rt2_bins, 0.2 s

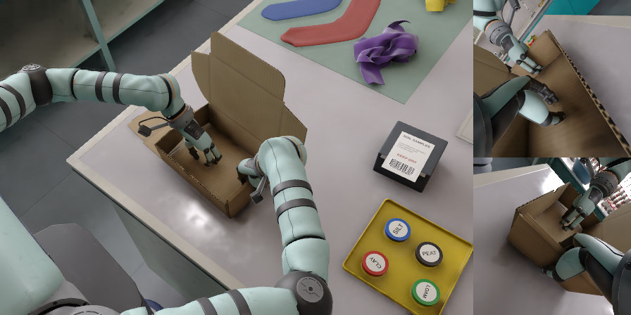R 508 -83 22, -1 -13 -99, 3 99 -13, 10, tips 13 27 104, 17 50 104, 5 51 104. L 488 66 15, 0 0 -100, -24 97 0, 23, tips 13 -21 104, 18 -52 104, 3 -60 105. Base. Camera 140 -480 924, 37 44 -82, 71 -70 -6

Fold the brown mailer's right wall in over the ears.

0 128 128 128 128 128 128 255 128 128 128 128 128 128 128 128 128 128 128 133 128 128 131 162 128 130 128 128 123 128 129 126 128 128 128 128
